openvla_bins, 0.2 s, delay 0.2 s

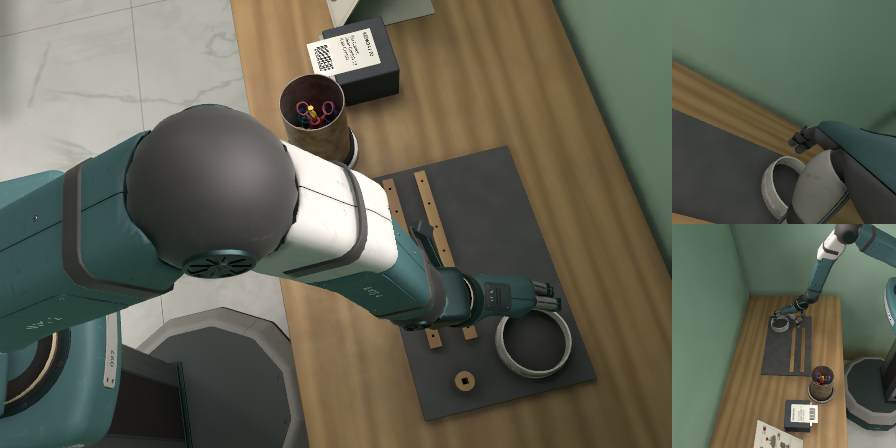R 227 103 850, 15 19 97, 99 1 -15, 96, tips 17 -22 117, 21 116 118, 4 116 120. Base. Camera 945, -8 -36 -93

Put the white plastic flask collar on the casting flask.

143 141 130 116 122 122 255 128 128 128 128 128 128 128 128 128 128 128 128
